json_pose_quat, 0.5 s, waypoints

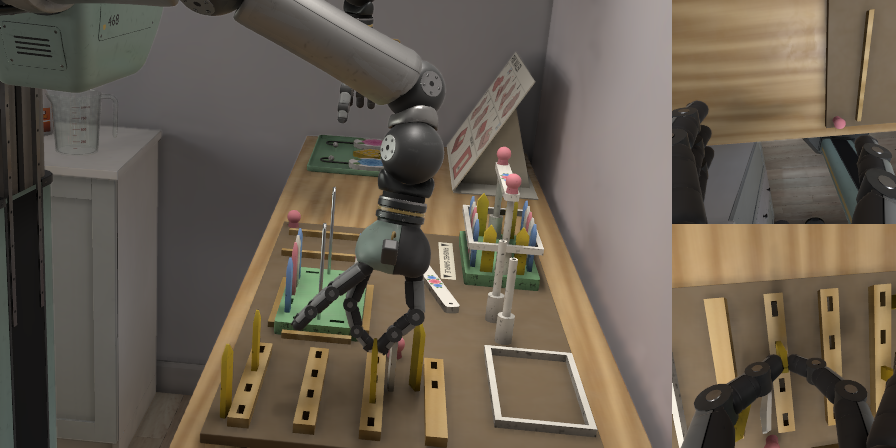R 628 -343 109, -5 -28 -96, -98 -15 10, 0, tips 0 -9 144, 23 97 134, 0 9 146, -23 97 134. L 407 425 228, 0 0 -100, 0 -100 0, 126, tips 0 76 145, 23 -74 147, 0 -74 147, -23 -74 147. Base. Camera 817 -1439 631, -21 92 -32, 97 24 7
{"right": {"position": [0.628, -0.343, 0.109], "rotation": [0.124, 0.755, -0.640, 0.070], "gripper": 0.000, "thumb": [0.000, -0.009, 0.144], "index": [0.023, 0.097, 0.134], "middle": [0.000, 0.009, 0.146], "ring": [-0.023, 0.097, 0.134]}, "left": {"position": [0.407, 0.425, 0.228], "rotation": [0.002, -1.000, 0.000, -0.002], "gripper": 0.126, "thumb": [0.000, 0.076, 0.145], "index": [0.023, -0.074, 0.147], "middle": [0.000, -0.074, 0.147], "ring": [-0.023, -0.074, 0.147]}, "base": [0.000, 0.000, 0.000]}

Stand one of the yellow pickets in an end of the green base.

{"right": {"position": [0.623, -0.323, 0.199], "thumb": [0.000, 0.004, 0.138], "index": [0.023, 0.088, 0.141], "middle": [0.000, -0.011, 0.136], "ring": [-0.023, 0.088, 0.141]}, "left": {"rotation": [0.001, -1.000, 0.000, 0.001]}}
